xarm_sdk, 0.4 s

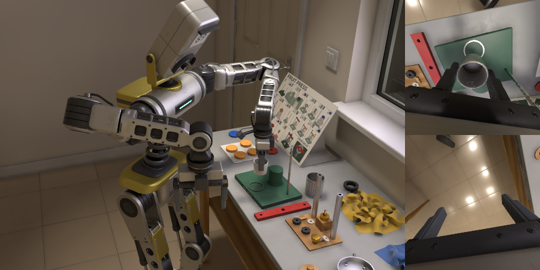R 370 -335 321, 0 0 -100, 81 58 0, 110. L 312 211 134, 0 1 -100, -46 89 0, 55. Base. Camera 876 -1176 1074, -45 75 -48, 86 51 -1
right.set_servo_cartesian([370.5, -334.8, 321.3, 179.8, -0.2, 125.6])
right.set_gripper_position(850)
left.set_servo_cartesian([312.2, 211.0, 133.9, 179.8, 0.4, -152.8])
left.set_gripper_position(423)
base.move(0.0, 0.0, 0.0)

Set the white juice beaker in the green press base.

right.set_servo_cartesian([370.3, -334.8, 321.1, 179.8, -0.2, 125.6])
left.set_servo_cartesian([311.7, 211.1, 88.8, 180.1, 0.6, -156.6])
left.set_gripper_position(401)
base.move(-0.2, 0.0, 0.0)
